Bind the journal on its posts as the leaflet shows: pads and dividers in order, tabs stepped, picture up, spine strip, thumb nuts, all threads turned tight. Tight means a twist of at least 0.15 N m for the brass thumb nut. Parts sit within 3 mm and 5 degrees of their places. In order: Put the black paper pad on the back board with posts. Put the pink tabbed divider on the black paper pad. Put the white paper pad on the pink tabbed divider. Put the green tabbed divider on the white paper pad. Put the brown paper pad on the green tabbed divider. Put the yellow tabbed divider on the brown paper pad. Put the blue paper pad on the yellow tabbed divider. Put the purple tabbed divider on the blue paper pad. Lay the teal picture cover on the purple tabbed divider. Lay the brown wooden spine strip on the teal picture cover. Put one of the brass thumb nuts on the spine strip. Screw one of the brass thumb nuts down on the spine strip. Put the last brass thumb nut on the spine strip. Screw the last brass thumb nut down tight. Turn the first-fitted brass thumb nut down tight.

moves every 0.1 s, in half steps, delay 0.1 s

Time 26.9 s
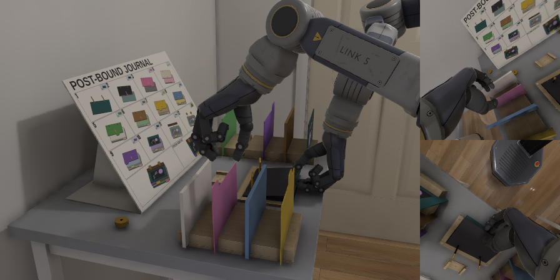C520 R547596448425560526557580481015t515532624i523562625m506562625r490541565l478540558e604518499 L504564408501600500595499468026t515474624i523433626m506433625r490460566l479461560e574539341

R523486494500500500500r500499501
R513490496r500499501
hold
hold
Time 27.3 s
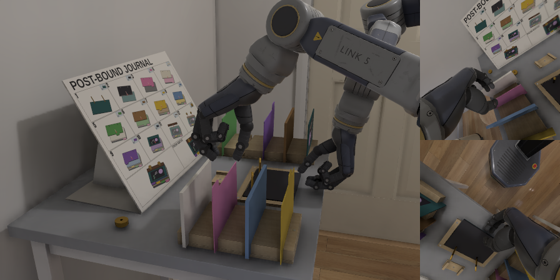C520 R550593447424560526557580481015t515532624i523562625m506561625r490540566l479539559e604517500 L504564408501600500595499468026t515474624i523433626m506433625r490460566l479461560e574539341

hold
hold
hold
R503500501 L503498503
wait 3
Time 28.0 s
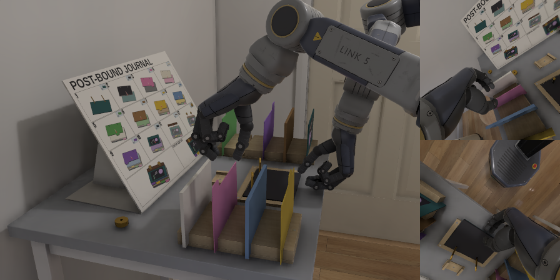C520 R550594447425560526557580481015t515532624i523562625m506561625r490540566l479539559e604517500 L504564409501600500595499468026t515474624i523433626m506433625r490460566l479461560e574539341

R503474501t500494500i500506500m500506500 L502512499
R503446501498502501500 L502526499e506506498
R500432506492516501500 L503542501e510512499
R497428510484530501500 L503550501
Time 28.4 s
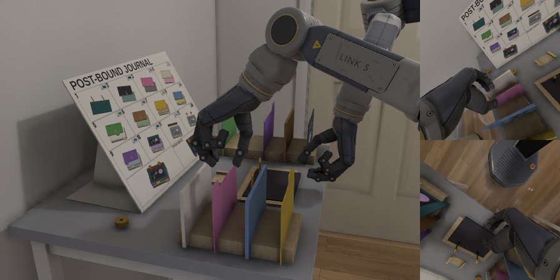C520 R550586447425561527557580479025t515527624i523567625m506567625r490540566l479539559e604514501 L504568409501600500595499468026t515474624i523433626m506433625r490460566l479461560e575539341

R493434511478540503500 L502544499
R492442513476546504500e511486521 L503532501
R493448517476546504500 L503522501
R494452519476546504500 L503516501t500496500i500505500m500504500
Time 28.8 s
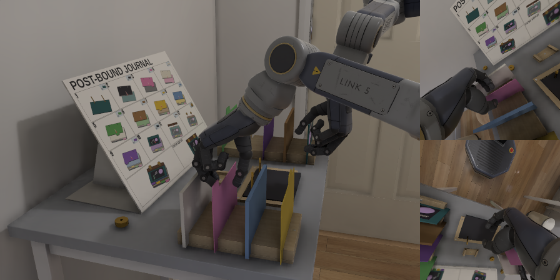C520 R549572450434565538544574450026t515526624i523568625m506567625r490540566l479539559e607510506 L504577409501600500595499468026t515474624i523433626m506433625r490460566l479461560e578543341

R491454522478546503500 Lt500495500m500505500
R489456523478546503500 L503500501i500506500m500505500
R489460525476546504500 Lt500496500i500506500m500505500
R490464527476546504500e518496521 Lt500496500i500506500m500505500
